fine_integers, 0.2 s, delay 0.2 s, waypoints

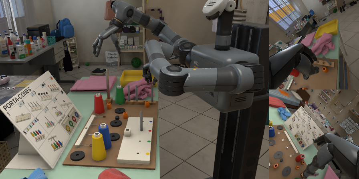R 496 -296 341, 0 0 -100, 100 0 0, 96, tips 17 -13 122, 29 106 123, 6 107 125, -18 107 121. L 274 -264 171, 1 -7 -100, -29 95 -7, 21, tips 16 -28 124, 25 -65 124, 6 -66 124, -13 -40 66. Camera 749 888 623, -29 -88 -37, -95 32 -3
49562,-29612,34144,22213,22207,-17,9600,1685,-1270,12194,2906,10596,12349,560,10700,12461,-1797,10679,12108,27377,-26365,17076,-4600,31027,-1056,2114,1625,-2797,12381,2520,-6542,12433,560,-6578,12430,-1309,-4007,6644

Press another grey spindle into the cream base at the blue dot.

49593,-29582,34163,22239,22189,5,9600,1682,-1267,12194,2905,10594,12350,560,10698,12462,-1797,10677,12109,25477,-29719,16423,-4056,31139,-1184,2082,1631,-2753,12382,2556,-6528,12433,560,-6600,12403,-1341,-4108,6507
